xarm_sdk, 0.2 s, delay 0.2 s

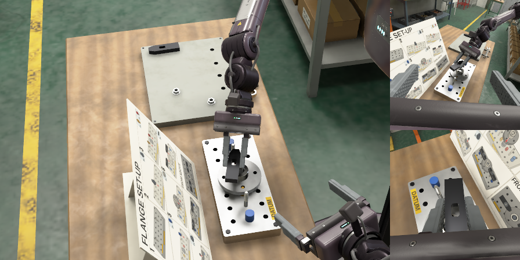R 481 -64 99, 40 66 -64, 85 -52 0, 29. L 492 272 340, 11 -95 -28, -98 -15 13, 110. Base. Camera 901 826 1208, -24 -66 -71, -93 38 -4
right.set_servo_cartesian([480.7, -63.8, 99.2, -179.8, -50.0, 58.5])
right.set_gripper_position(228)
left.set_servo_cartesian([491.8, 271.5, 339.9, 155.6, -72.0, -57.8])
left.set_gripper_position(850)
base.move(0.0, 0.0, 0.0)

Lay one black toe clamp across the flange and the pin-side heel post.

right.set_servo_cartesian([479.3, 6.2, 93.5, -179.6, -49.8, 75.8])
right.set_gripper_position(3)
left.set_servo_cartesian([491.9, 272.6, 339.5, 155.4, -72.1, -57.6])
